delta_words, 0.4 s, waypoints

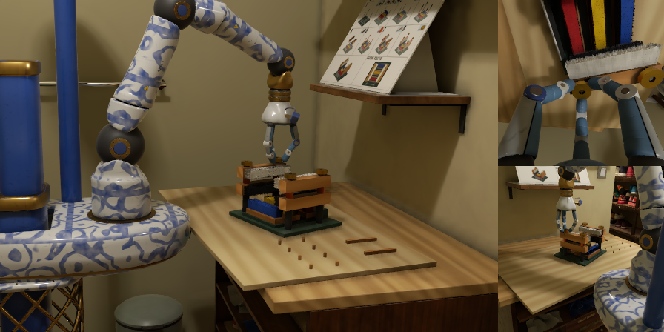R 84 281 1551, 0 100 0, -99 0 10, 26, tips 0 -19 147, 19 10 148, -19 12 147. Base. Camera 445, 0 20 98, 100 -3 0

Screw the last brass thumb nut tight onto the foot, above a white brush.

R down 1 away 1 cw 57 close 18t500519489i472486483m525484484 B500500500
